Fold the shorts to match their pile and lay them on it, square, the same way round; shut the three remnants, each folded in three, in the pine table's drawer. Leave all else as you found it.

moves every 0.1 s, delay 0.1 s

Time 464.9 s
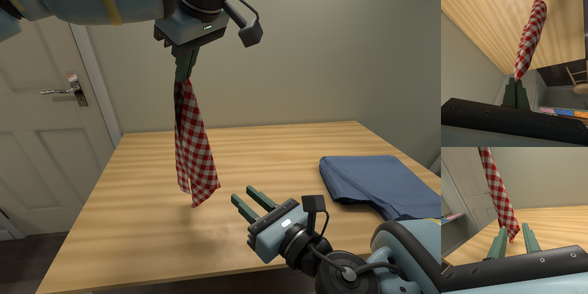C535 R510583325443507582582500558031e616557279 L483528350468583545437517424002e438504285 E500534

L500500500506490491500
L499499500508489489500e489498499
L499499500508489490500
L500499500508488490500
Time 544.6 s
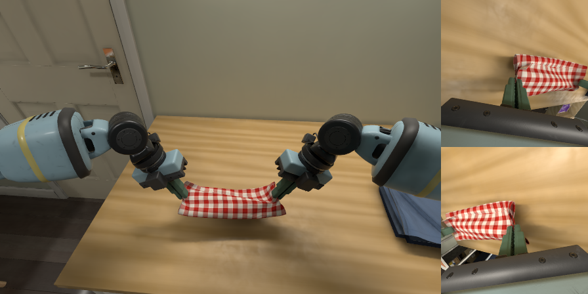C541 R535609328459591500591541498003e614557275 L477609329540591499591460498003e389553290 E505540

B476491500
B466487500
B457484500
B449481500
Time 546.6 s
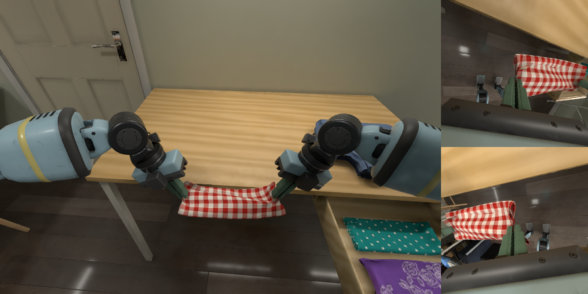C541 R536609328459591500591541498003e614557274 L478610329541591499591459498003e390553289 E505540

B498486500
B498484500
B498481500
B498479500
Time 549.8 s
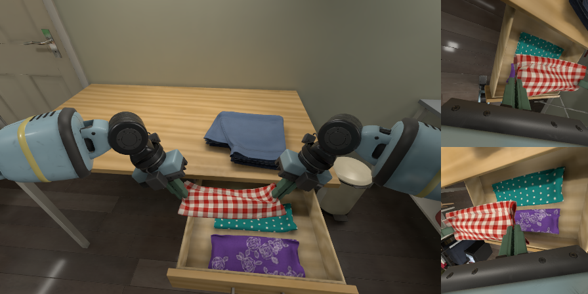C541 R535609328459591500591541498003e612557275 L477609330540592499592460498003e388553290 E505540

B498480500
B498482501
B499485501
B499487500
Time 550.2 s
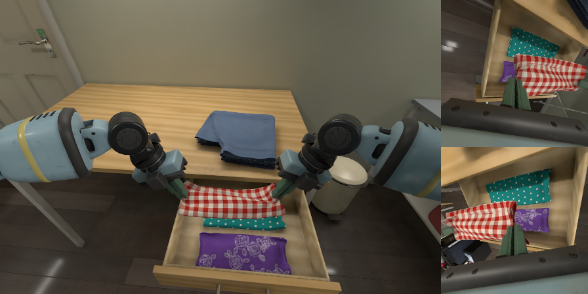C541 R535609328459591501591541498003e613557275 L477609330540592499591460498003e389553290 E505540

B499490500
B499493500
hold
hold
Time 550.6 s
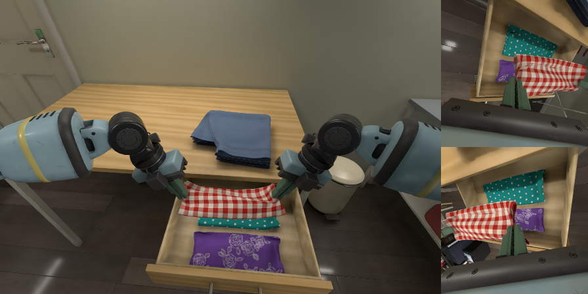C541 R535609328459591501591541498003e613557275 L477609330540592499592460498003e389553290 E505540

hold
hold
E495508
E487524
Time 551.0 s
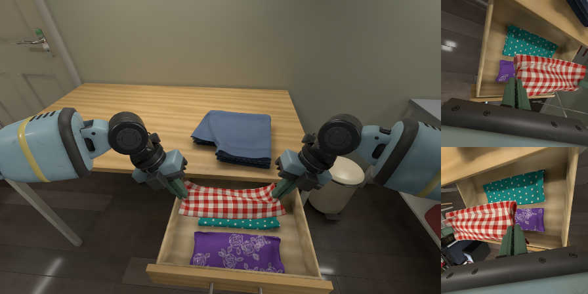C541 R535609329459591500591541499003e614557275 L477609330540591499591460499003e389553289 E504541

E480537
E482534
hold
hold
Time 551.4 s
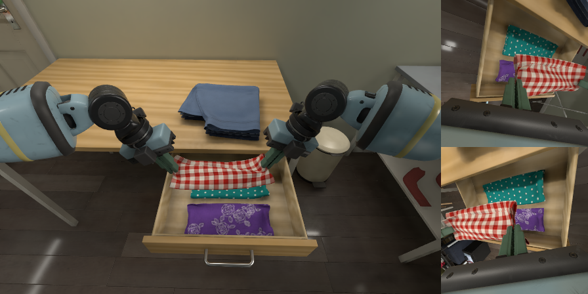C549 R528607332459591498591541505003e610554284 L470607329540591502591460505003e385550283 E500548

hold
hold
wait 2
R504513491500501497500 L504513494500501503500
R509527481500503493500 L509527487500503507500
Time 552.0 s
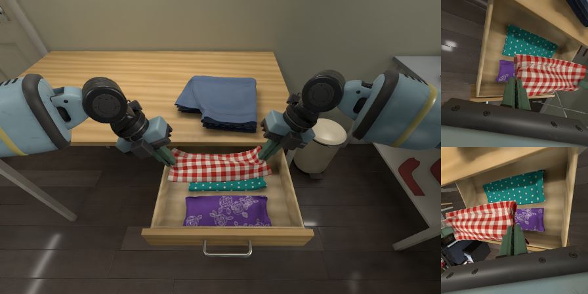C549 R528606332459591497591541506003e610554285 L470606329540591502591460505003e385550282 E500549

R511534477500504492500 L512533484500504508500
R511531479501504492500 L511531485500504508500
R508529482500503492500 L507529487500503507500
R504525486500502493500 L504525490500502507500e512505507
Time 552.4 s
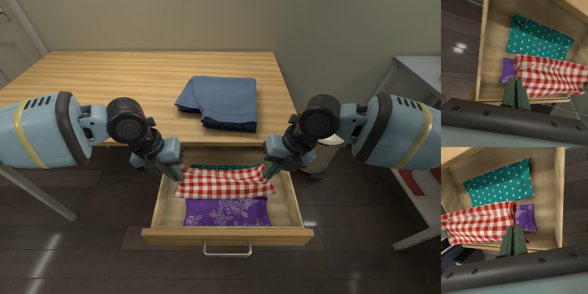C549 R532619324469595500595531501003e613558282 L474619323530595500595470501003e390554286 E500549

R503523488500501494500 L502523492500501506500e512503507
R503523489500501494500 L502523492500501506500
R503523489500501493500e495504503 L502523492500502506500
R503522489500502493500 L502522493500502506500
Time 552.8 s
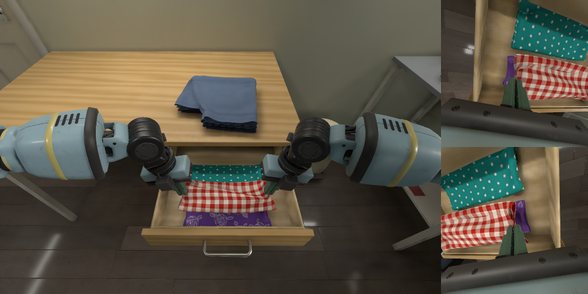C549 R533631318480598500598520499003e611561283 L476631319520598500598480498003e396557289 E500549

R502520493500501495500 L501520495500501506500
R501519496500500496500 L500518497500500505500
R501517498500500496500 L500517498500500504500
R501515499500500497500 L499515499501500503500
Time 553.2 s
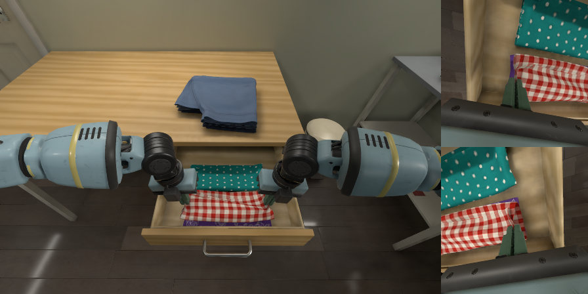C549 R534638315486599501599514498003e609564283 L476638317513599499599487497003e400560290 E500549

R501510499500500498500 L499510499
L500504499500500501500
L500500500
hold
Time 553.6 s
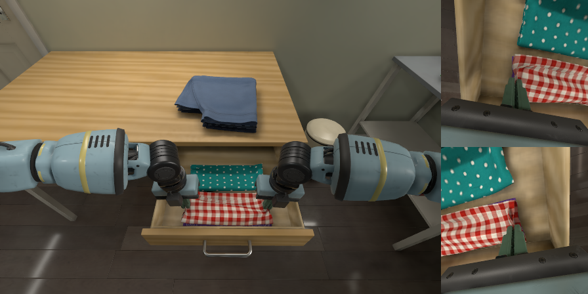C549 R534643315489599501599511497003e608566284 L476643316511599500599489497003e402562291 E500549

hold
hold
R500503500500500499500 L500503499500500501500
R500507500500500498500 L500507499500500502500
R499509499499500497500 L500509499500500503500
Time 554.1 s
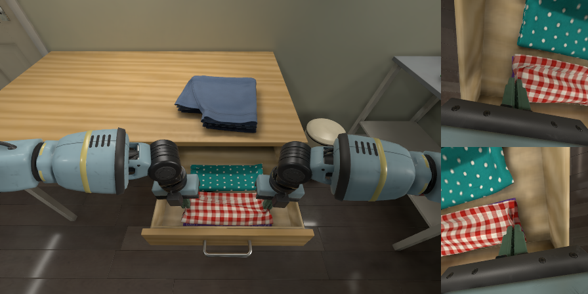C549 R534643315490600501599510498003e607566284 L476643316510600500599490497003e403563291 E500549

R500509499500500497500 L500508499500500503500
R500508498500500497500 L500508499
R500508498 L500508499500501502500
R499505499500500499500 L500506499
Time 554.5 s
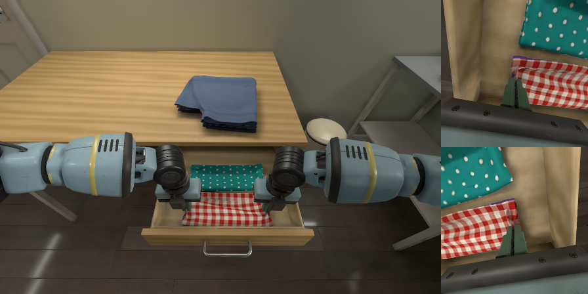C549 R534647314494600500600506498003e605567285 L476647316507600500600493497003e404564291 E500549

L500502499500500501500
hold
hold
hold
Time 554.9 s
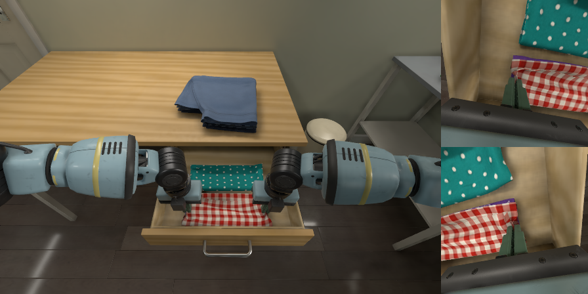C549 R534648314495600500600505498003e604568285 L476648315505600500600495497003e405565292 E500549

R501500500500500500510 L499501500500500501510
R502500500500500499508 L498501500500500501508
R503500500 L498500500
R502500500500500499506 L497499500500500501504
R502500500
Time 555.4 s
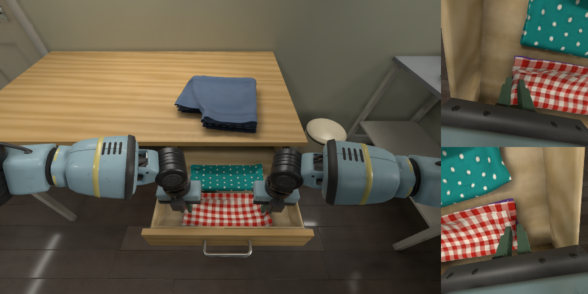C549 R535648314495600500600505498011e605568285 L475648315505600500600495497013e405565292 E500549

R502500500 L498500500
R502500500
hold
hold
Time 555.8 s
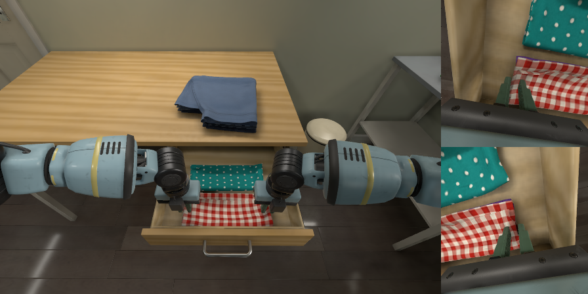C549 R535648314496600500600504498017e605568285 L475648315504600500600496497017e405565291 E500549

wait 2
R503501500500500499500e499496502 L497501501500500501500
R506501500500500498500 L494501501
R506500500 L493501500500500502500e498495500
R506500500500500498500 L494500500
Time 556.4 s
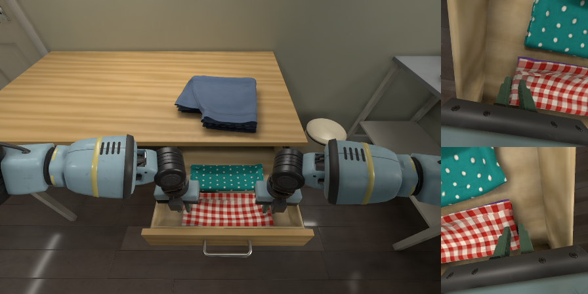C549 R537648314497600500600503498017e605567285 L473648316503600500600497497017e404565291 E500549

R507501500 L495500500500500502500
R507500500500500498500 L493500500
R505491500 L495491500
R502482500 L497482500
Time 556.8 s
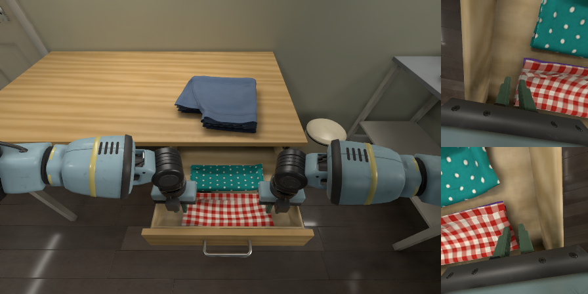C549 R540649314500600500600500497017e606566285 L471649316500600500600500497017e404563291 E500549

R501478500 L499478500
R502477499 L498477500
R502471498500500502500 L498471499500500499500
R502465496500500503500 L498465496500500498500e487480497
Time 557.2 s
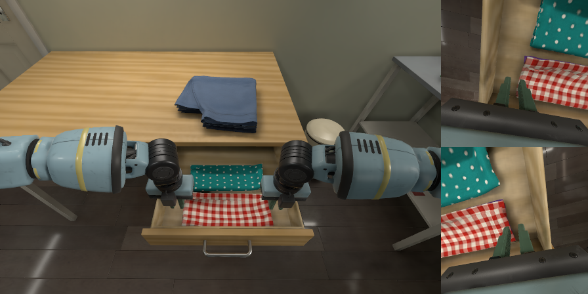C549 R541638314500600500600500497017e610561284 L469638316500600500600500497017e400558291 E500549

R503461496500500503500 L497461495500500497500e486478496
R503461495499500503500e512479495 L497461495500500497500e486480495
R503462495499500503500 L497462496499500497500e487482494
R503464496500500503500 L497464496499500497500e489483494
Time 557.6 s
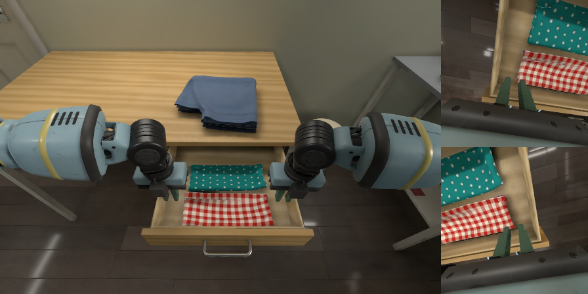C549 R542622312495600500600505497017e615552281 L468622314505600500600495497017e394549289 E500549

R502478497 L499478497
R501492499 L500492499
L500500500500500500500
hold
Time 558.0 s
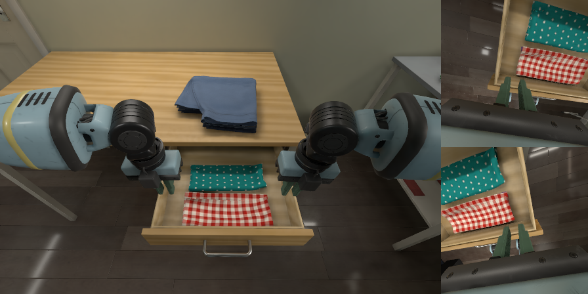C549 R543614311493600500600507497017e617550280 L468614313507600500600493497017e392546288 E500549

hold
R495502495502494498500 L495498498500500500505
R491505490504487495500 L490495497501500500511
R488505488505484494500 L488493496
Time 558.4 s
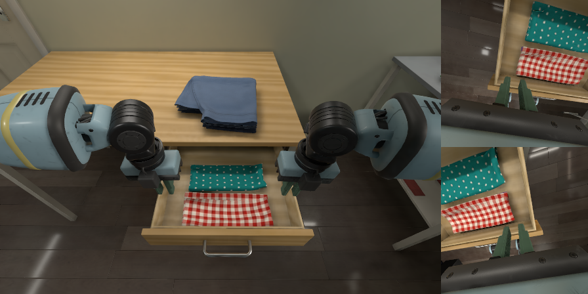C549 R542614310494600501600506501017e616550281 L467614312507600500600493497022e391546287 E500549

R488505488506484494503 L488494495502500500505
R489505488506485495500 L488494495
R489505488505485495500 L488494495501499500506
R489504489505485494500 L489494496501499500500
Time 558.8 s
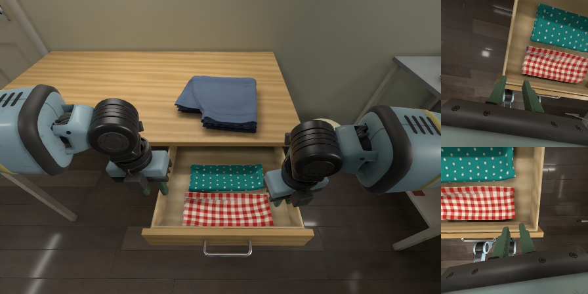C549 R537617305501600509597496524020e611551285 L462611310507600502600493497033e386545283 E500549

R488504489505484494500 L488494496502500500505
R488505488505484494500 L488494495
R488505488505484495500e483498510 L488494495501500500506
R488505488506485495500 L488494495501500500500
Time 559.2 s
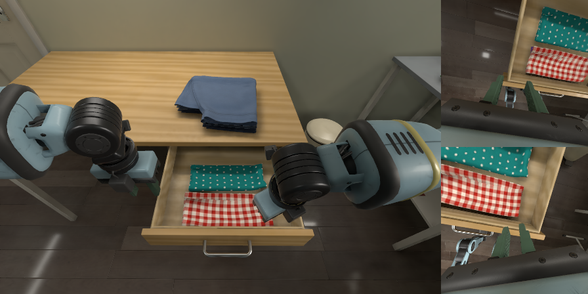C549 R531619299507598519586484548020e603551290 L456608308507600505600493497049e380543278 E500549

R488504489506485494503 L488494495501500500505
R488504488505484494500 L488494495501499500500
R488504489505484494500 L488494495501500500506
R488505489505485495500 L489493496502500500500
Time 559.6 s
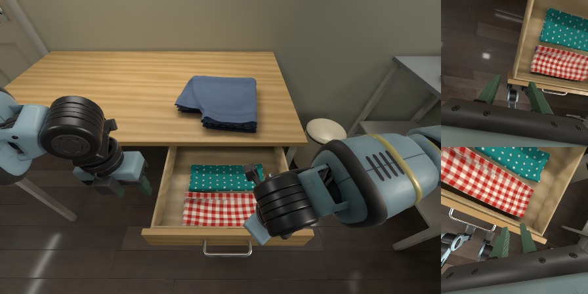C549 R527620295510596528573474563023e596551293 L451606306507600506600493498055e376542274 E500549

R487505489505485495500 L489493496502500500505e491494489
R487504488505484494500 L488494496
R487504488506484494500e473498508 L488494495501500500506
R487504488506485495500 L488493495
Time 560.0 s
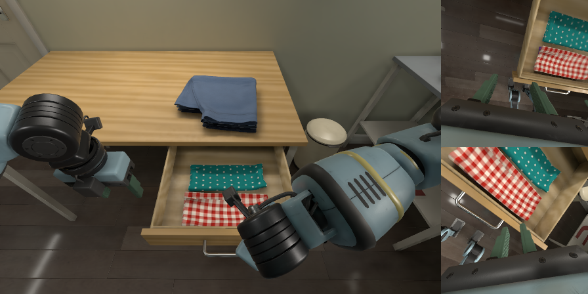C549 R521622289510592539552462577023e583551297 L445602304507599509600493497071e370540268 E500549

R487504488505485495503 L488494495501500500505
R487505488505485494500 L488495495501499500500
R487504489505484494500 L488494496502499500506
R487504488505484494500 L488494496
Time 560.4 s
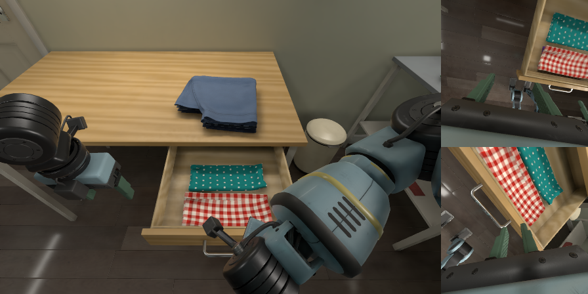C549 R515625284507587548530452583026e571553299 L440600302507599511600493498082e366540262 E500549

R487504488505485494500 L488494495501500500505
R486504488505485495500 L488493495502500500500
R487506490505486495500 L490494496
R489516495503491497500e478506498 L494496497
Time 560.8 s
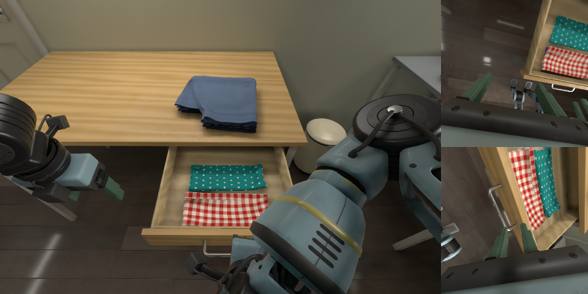C549 R510626279502583556507444583026e559554300 L435597300507599514600493498088e363540256 E500549

R490527501501496499500
R492531504
R493530504
R495519503
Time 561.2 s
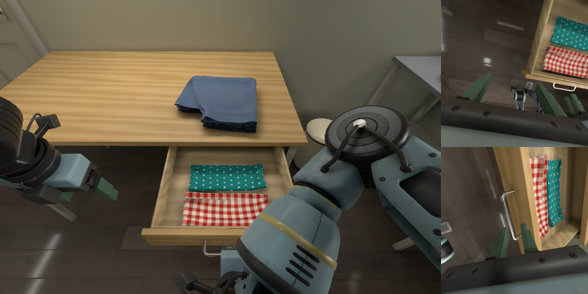C549 R506636279500582557501443582026e555559298 L434596300507599514600493498088e363540255 E500549

hold
hold
hold
hold
hold
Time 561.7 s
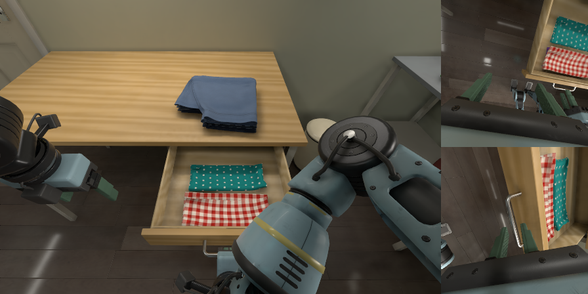C549 R505640280500582557501443582026e554562298 L434596300507599514600493498088e363540255 E500549

R500507504
R500514509
R500517511e501504499
R500515510e500503499
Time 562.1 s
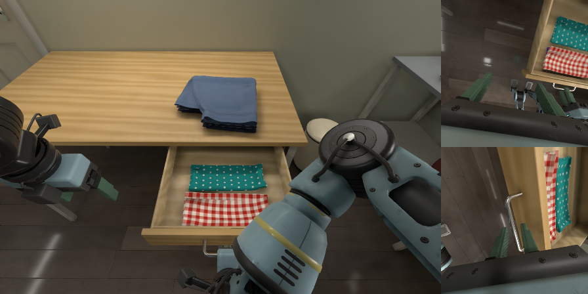C549 R505645283500582557501443582026e555563298 L434596300507599514600493498088e363540255 E500549

R500509506
hold
hold
R500500500500500500474
hold
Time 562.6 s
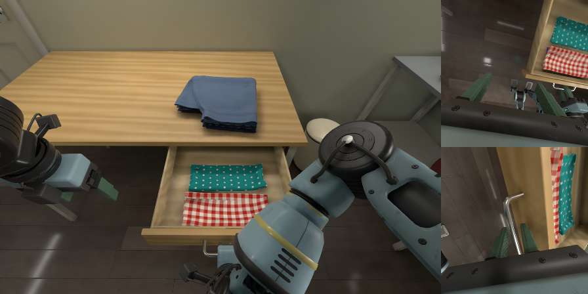C549 R505648285500582557501443582026e555564297 L434596300507599514600493498088e363540255 E500549

hold
hold
hold
hold
R500500500
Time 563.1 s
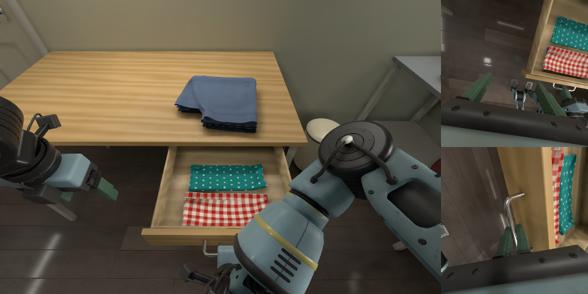C549 R505648285500582557500443582010e555564297 L434596300507599514600493498088e363540255 E500549

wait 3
R500500505
R500500510
R500500515
R500499521
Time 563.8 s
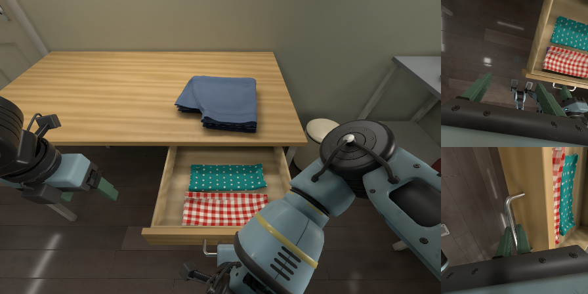C549 R505648286500583556500444583010e555563298 L434596300507599514600493498088e363540256 E500549

R500499529
R500499536e510488503
R501499539e509487503
R501499540e509489502
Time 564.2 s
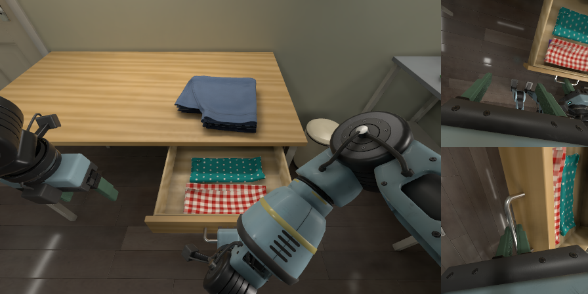C549 R505648296500583556499444583010e559559299 L434596300507599514600493498088e363540255 E500549

R501499541e513495501
R501499541e517504499
R501499540e515504499
R501499540
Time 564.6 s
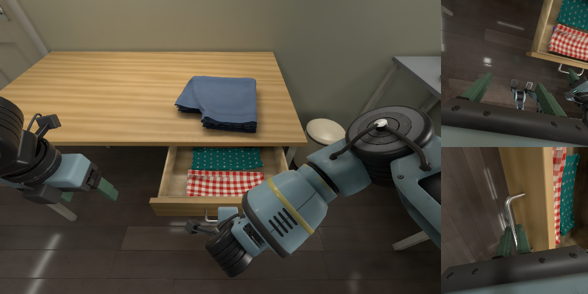C549 R505648308500583556499444583010e564558299 L434596300507599514600493498088e363540255 E500549

R501499541
R501499541
R501499540
R501499540e500496501
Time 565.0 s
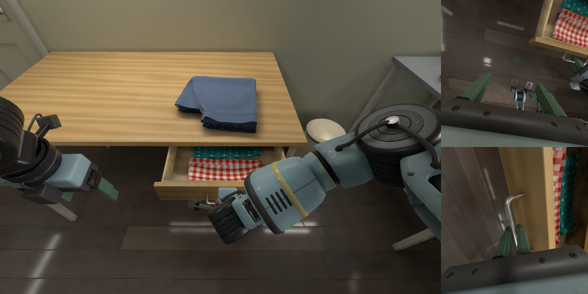C549 R505648322500583556499444583010e567557300 L434597300507599514600493498088e363540256 E500549

R502499540e498496501
R502499541e499499500
R502499540e497500500
R502499540
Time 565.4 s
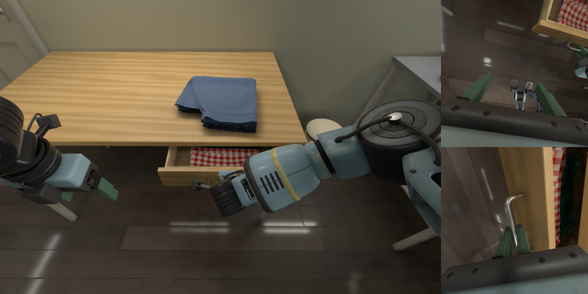C549 R505648335500583556499444583010e566556300 L434596300507599514600493498088e363540256 E500549

R502499539
R502499538
R502499532
R502499526
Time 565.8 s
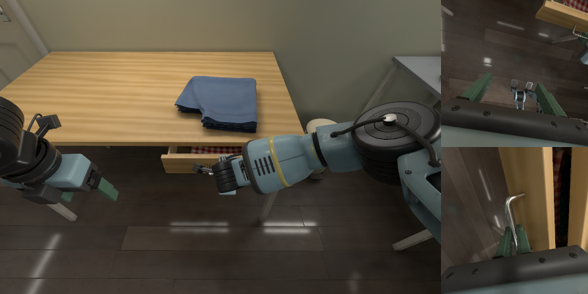C549 R505648349500583556500444583010e564557300 L434597300507599514600493498088e363540255 E500549

R502499523
R502499522
R502499517
hold
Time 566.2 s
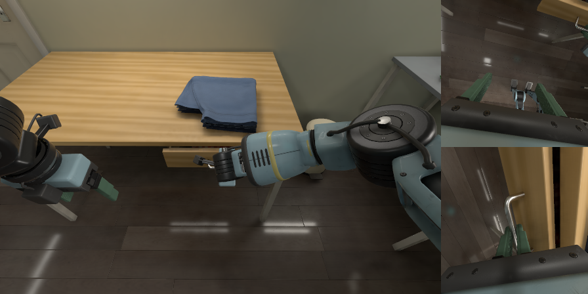C549 R505648354500583556500444583010e563558300 L434597300507599514600493498088e363540255 E500549

hold
hold
R502499512e497499500
R502499516e495499500
R502499518
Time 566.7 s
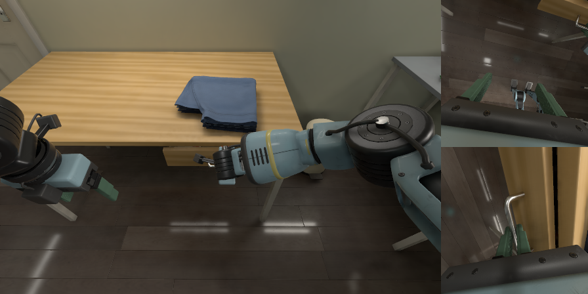C549 R505648356500583556500444583010e562557300 L434596300507599514600493498088e363540256 E500549

R502499519
R502499519
R503499517
R503499513
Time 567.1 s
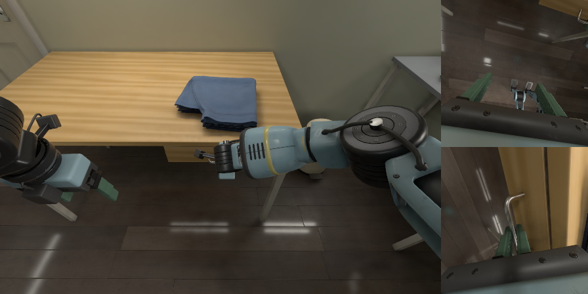C549 R505648360500583556500444583010e561558299 L434596300507599514600493498088e363540255 E500549

hold
hold
R502499506
R502499502502502500517
R502499501e505503499 L500501501
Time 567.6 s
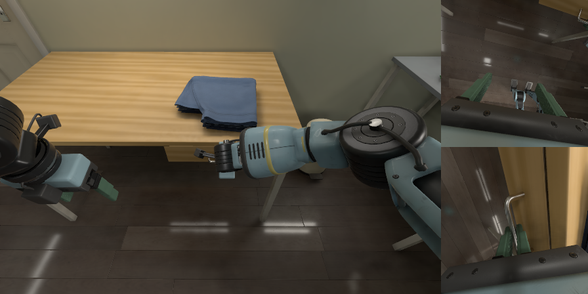C549 R505648360500583556500444583010e561558299 L434596300507599514600493498088e363540255 E500549

hold
hold
R500499499
R500494495
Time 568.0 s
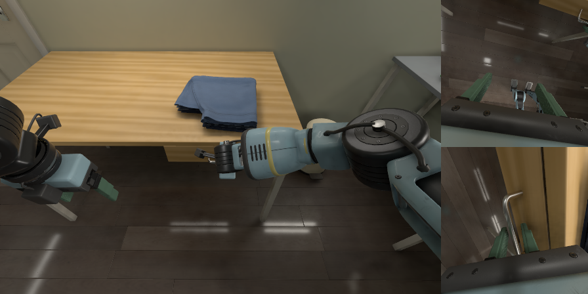C549 R505648360501582557501443582027e562559299 L434597300507599514600493498088e363540255 E500549

R500489492
R499486490
R500485490
R500485491
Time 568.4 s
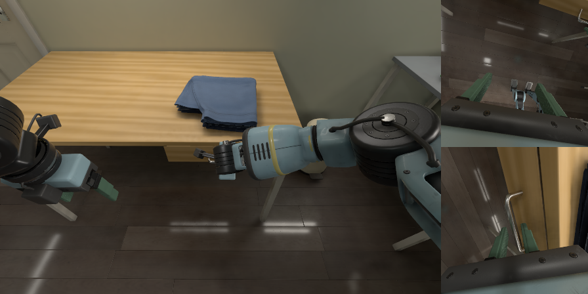C549 R505644357501582557501443582027e564556299 L434597300507599514600493498088e363540255 E500549

R502486489499501500509
R515482482498505501500e517481501
R529478474496509501512
R536476470495511502500
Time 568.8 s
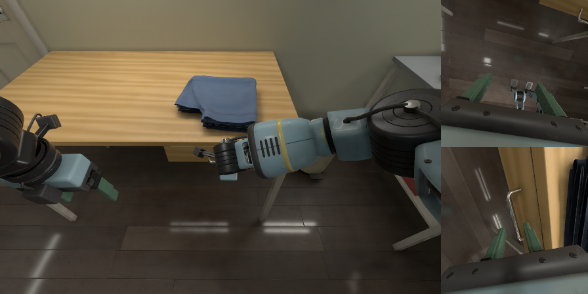C549 R508637351502583556504444583036e569550300 L434597300507599514600493498088e363540255 E500549

R537476469495512502509
R537476470495512501500
R536476470495512501508e533478490
R536476469494512501500e533478488
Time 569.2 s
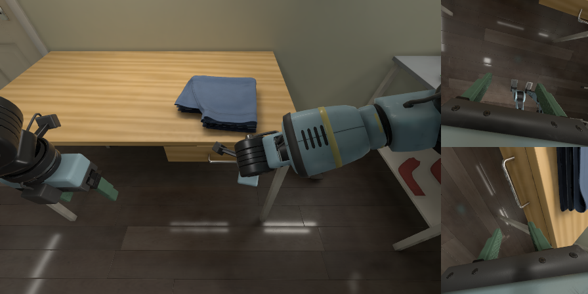C549 R523626338509586550519449584053e584541297 L434596300507599514600493498088e363540255 E500549

R537476469494512501509e535479485
R537476469495512502500
R536475470495512502509
R536477469494512501500
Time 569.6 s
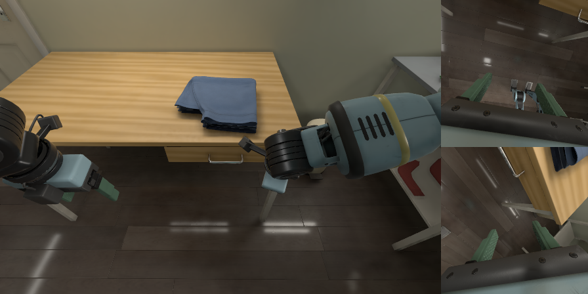C549 R539617326514590542535456583070e599533291 L434597300507599514600493498088e363540255 E500549

R536476469494512501509
R536476469495512501500e534485472
R534477471495511501500
R521485481496507501500
